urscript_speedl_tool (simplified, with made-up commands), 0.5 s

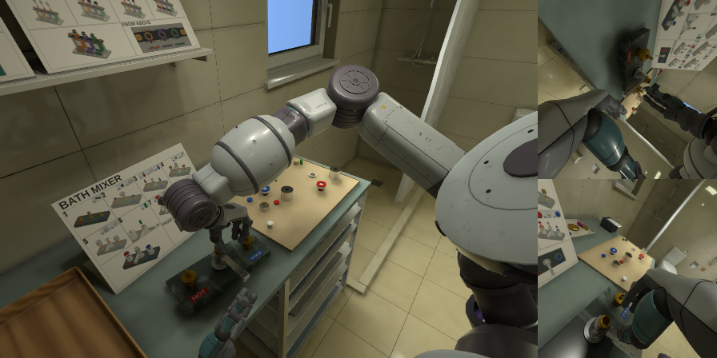R -112 571 535, 0 100 0, 59 0 81, 36, tips 21 27 153, 34 84 155, 9 84 154. L -60 532 333, 51 -52 68, 4 -78 -63, 119, tips 21 14 152, 30 -130 154, 6 -130 154. Base. Camera 1504, -1 56 83, 100 1 0

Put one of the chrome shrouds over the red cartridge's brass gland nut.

right: speedl(in_tool([0.014, 0.220, 0.012, 0.01, -0.01, -1.24]), a=5)
right: rq_move(122)
right: set_thumb([0.000, -0.014, 0.000])
right: set_index([0.000, 0.017, 0.000])
right: set_middle([0.000, 0.018, 0.000])
left: speedl(in_tool([0.000, 0.000, 0.000, 0.00, 0.00, 0.00]), a=5)
left: rq_move(0)
left: set_thumb([0.000, 0.000, 0.000])
left: set_index([0.000, 0.000, 0.000])
left: set_middle([0.000, 0.000, 0.000])
set_base([0.000, 0.000, 0.000])
